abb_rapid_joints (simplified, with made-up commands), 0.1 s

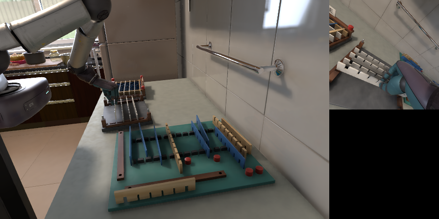R joints -18 69 55 118 63 -83 -37, 347 320 82, 11 -2 -99, 99 -5 11, 0, tips 15 39 125, 17 53 126, 6 45 64, -9 41 58, -20 41 55. Torso joints 740. Base. Camera 490 -651 437, 10 91 -40, 99 -13 -6
MoveAbsJ [-17.7,69.3,55.1,117.6,63.3,-83.4,-37.2], v10, fine, tool0;
g_MoveTo 0.0;
Set_thumb [15.1,39.3,124.8];
Set_index [16.9,53.3,125.9];
Set_middle [6.4,44.5,63.6];
Set_ring [-9.4,41.5,58.0];
Set_little [-20.4,40.6,54.9];
Set_torso [740.5];
Set_base [0.0,0.0,0.0];

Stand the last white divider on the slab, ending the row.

MoveAbsJ [-18.6,70.3,54.0,116.9,62.7,-83.6,-37.0], v50, fine, tool0;
Set_thumb [16.0,47.4,122.9];
Set_index [18.2,44.1,122.9];
Set_middle [6.4,44.5,63.5];
Set_ring [-9.8,40.8,58.0];
Set_little [-19.7,40.6,55.4];
